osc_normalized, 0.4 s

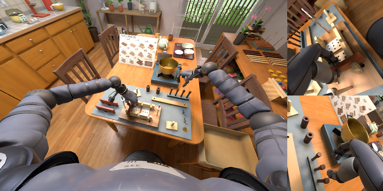R 638 -231 183, 0 0 -100, 82 57 0, 34, tips 15 22 125, 24 71 125, 6 71 126, -10 40 66, -21 39 59. L 467 124 98, 0 11 -99, 13 98 11, 7, tips 15 -35 124, 23 -57 126, 6 -58 125, -10 -43 55, -22 -42 51. Base. Camera 123 6 700, 59 5 -81, 8 -100 0

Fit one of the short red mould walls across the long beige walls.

[0.000, 0.000, 0.000, 0.000, 0.000, 0.000, 0.29, 0.000, 0.000, 0.000, 0.000, 0.000, 0.000, 0.000, 0.000, 0.000, 0.000, 0.000, 0.000, 0.000, 0.000, 0.000, 0.001, 0.000, -0.054, 0.000, 0.000, 0.000, 1.00, 0.000, 0.000, 0.000, 0.000, 0.000, 0.000, 0.000, 0.000, 0.000, 0.000, 0.000, 0.000, 0.000, 0.000, 0.000, 0.000, 0.000, 0.000]
